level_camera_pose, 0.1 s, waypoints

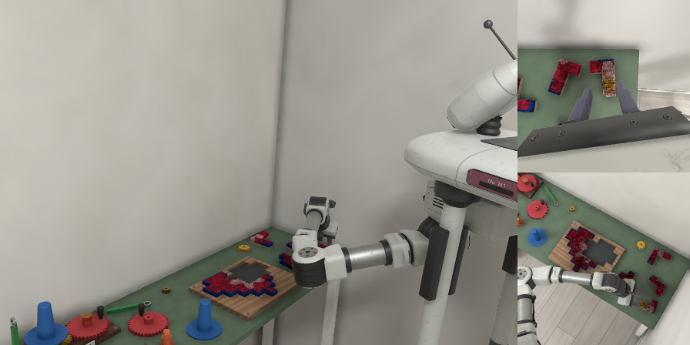R 276 739 1629, 21 81 55, 93 0 -36, 43. Base. Camera 814, 2 29 96, 100 -6 0
R569685657521581555593500464043 B500500500

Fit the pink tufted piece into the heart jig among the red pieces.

R574689663532575558587500451043 B499499500
